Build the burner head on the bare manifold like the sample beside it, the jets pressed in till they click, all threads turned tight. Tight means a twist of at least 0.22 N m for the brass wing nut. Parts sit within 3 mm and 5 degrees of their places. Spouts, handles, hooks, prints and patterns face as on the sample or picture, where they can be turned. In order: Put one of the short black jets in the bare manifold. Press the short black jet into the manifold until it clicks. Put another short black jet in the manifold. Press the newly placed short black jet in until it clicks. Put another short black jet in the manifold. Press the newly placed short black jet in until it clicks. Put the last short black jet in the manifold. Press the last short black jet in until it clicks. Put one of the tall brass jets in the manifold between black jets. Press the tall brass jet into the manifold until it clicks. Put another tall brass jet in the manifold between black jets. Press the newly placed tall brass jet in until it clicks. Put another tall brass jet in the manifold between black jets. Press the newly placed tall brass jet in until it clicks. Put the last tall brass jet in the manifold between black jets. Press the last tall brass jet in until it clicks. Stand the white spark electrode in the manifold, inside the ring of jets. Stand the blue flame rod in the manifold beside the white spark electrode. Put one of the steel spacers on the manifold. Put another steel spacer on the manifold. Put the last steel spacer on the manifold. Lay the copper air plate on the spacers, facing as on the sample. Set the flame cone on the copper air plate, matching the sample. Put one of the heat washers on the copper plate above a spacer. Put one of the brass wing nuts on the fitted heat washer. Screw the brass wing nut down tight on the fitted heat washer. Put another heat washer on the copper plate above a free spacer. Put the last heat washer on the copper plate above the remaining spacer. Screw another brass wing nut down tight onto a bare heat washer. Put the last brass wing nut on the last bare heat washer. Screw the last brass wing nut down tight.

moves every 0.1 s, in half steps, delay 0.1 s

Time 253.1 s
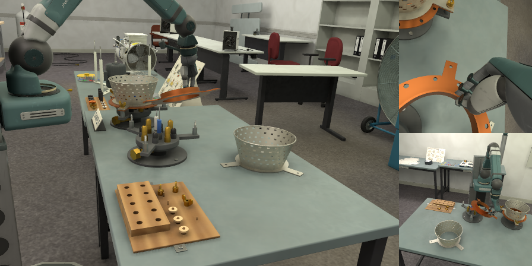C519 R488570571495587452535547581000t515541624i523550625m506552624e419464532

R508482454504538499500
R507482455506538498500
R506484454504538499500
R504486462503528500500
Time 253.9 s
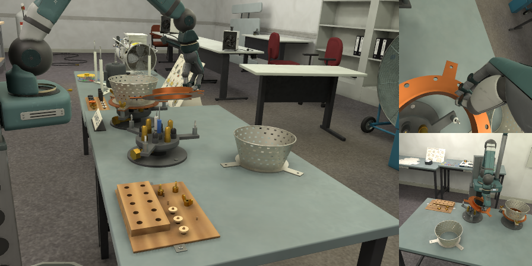C519 R489566559479591463564541565000t515541624i523550625m506551624e415460526

hold
hold
R502496496
hold
R502498496498500501500
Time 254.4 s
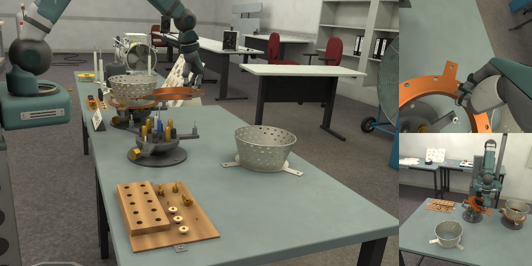C519 R489566559479591463564541565000t515541624i523550625m506551624e415460525

R500498497
hold
R501496494498502501500
R502492479501516502500
R500486460504530499500
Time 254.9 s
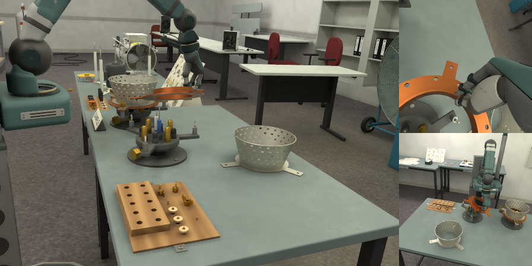C519 R489566558479591464565541564000t515541624i523550625m506551624e415460525

R500484450506536498500
R499482448507538500500
R499484448507538500500
R497484445507538500500
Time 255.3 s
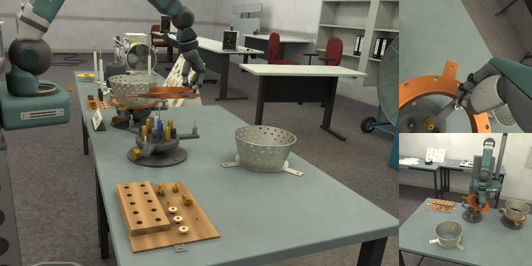C519 R489563549472593476581537547000t515541624i523550625m506551624e410457519

R494484445507538500500
R494486445507538500500t509547466i494479488m497474479
R491486444506536498500
R490486443506536498500
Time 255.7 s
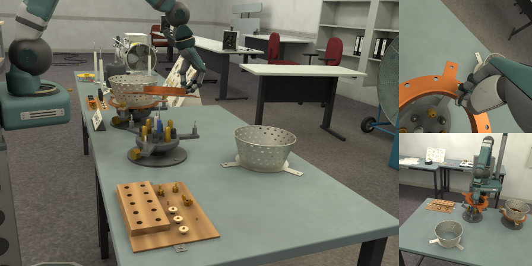C519 R487560539469594491591533524000t515541624i523550625m506551624e404454515

R487486445507538500500
R486488448506536501500
R488490457504528499500
R491492467503520500500
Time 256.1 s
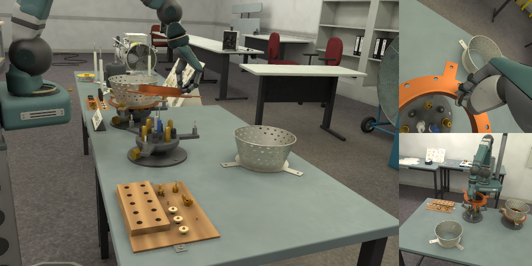C519 R485558528470595505595530501000t515541624i523550625m506551624e398452511

R494494482501512502500
hold
hold
hold
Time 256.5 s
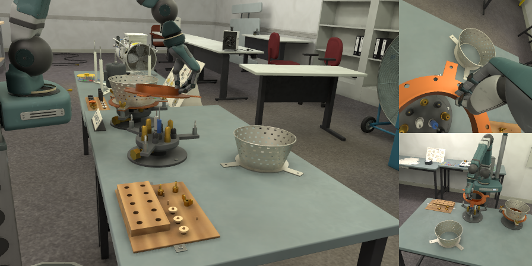C519 R484557525471595509595530495000t515541624i523550625m506551624e397452511

hold
hold
R500498503
R501498504500500503500
hold
